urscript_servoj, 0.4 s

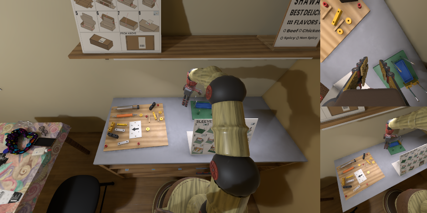R joints -11 33 22 70 0 54 -57, 717 138 175, 1 0 -100, 93 -38 1, 38. Torso joints 268. Base. Camera 53 210 932, 60 14 -79, 22 -98 0
servoj([-0.1975, 0.5773, 0.3779, 1.2297, 0.0003, 0.9392, -0.9881])
rq_move(181)
set_torso([0.268])
set_base([0.000, 0.000, 0.0000])

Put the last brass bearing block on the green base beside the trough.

servoj([-0.3489, 0.5325, 0.4083, 1.2888, 0.0066, 0.8967, -0.6573])
